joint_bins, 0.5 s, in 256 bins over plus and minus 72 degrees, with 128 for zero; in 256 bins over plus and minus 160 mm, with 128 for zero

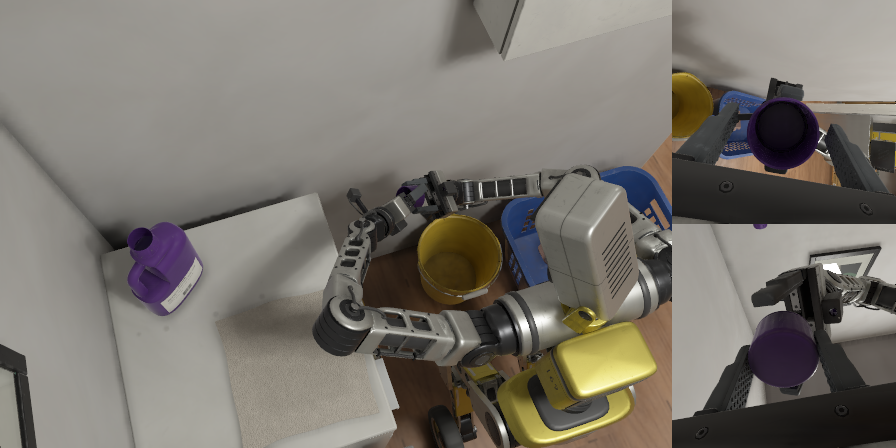R joints 69 -2 -110 57 -126 -71 -160, 428 195 74, -12 79 60, -99 -3 -16, 56. L joints -16 124 -4 125 29 20 -49, 427 207 82, 49 -72 -49, -11 -61 78, 83. Torso joints 289. Camera -172 550 1475, 39 -11 -92, -30 -95 -2

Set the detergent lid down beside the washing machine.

128 128 128 128 128 128 128 109 128 128 128 128 128 128 128 164 128
